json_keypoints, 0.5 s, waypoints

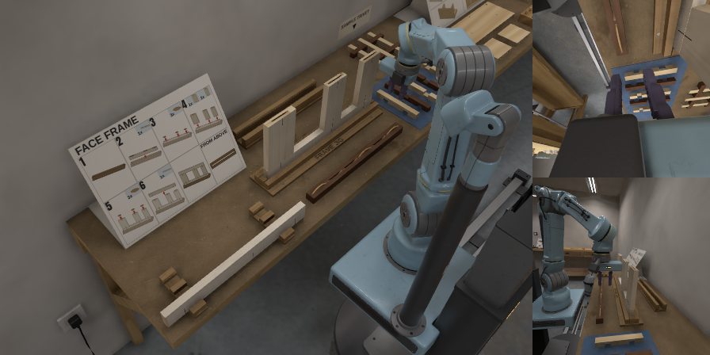R 342 -229 168, 0 0 -100, 100 1 0, 27. Base. Camera -240 849 1158, 47 -44 -76, -69 -73 0
{"arm": {"points": [341.3, -229.4, 287.8, 317.8, -229.3, 167.8, 365.3, -228.9, 167.9]}, "base": [0.0, 0.0, 0.000]}

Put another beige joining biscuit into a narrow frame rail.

{"arm": {"points": [332.5, -228.1, 168.9, 309.0, -228.1, 48.9, 356.4, -227.7, 49.0]}, "base": [0.0, 0.1, 0.000]}
